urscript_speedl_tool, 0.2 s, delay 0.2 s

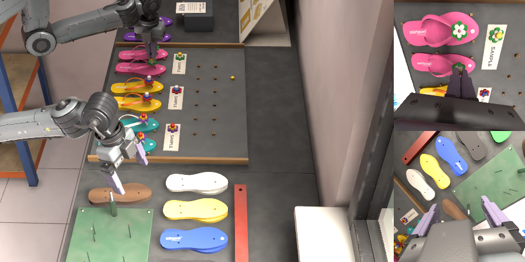R -182 1075 982, 24 97 -5, -49 8 -87, 94. L -173 1193 1655, 0 100 0, 98 0 -21, 6. Base. Camera 2080, -1 69 73, 100 1 0

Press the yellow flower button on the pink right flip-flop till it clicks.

speedl(in_tool([0.000, 0.000, 0.000, 0.00, 0.00, 0.00]), a=5) # right
rq_move(0) # right
speedl(in_tool([0.000, -0.001, 0.010, 0.00, 0.00, 0.00]), a=5) # left
rq_move(254) # left
set_base([0.000, 0.000, 0.00])
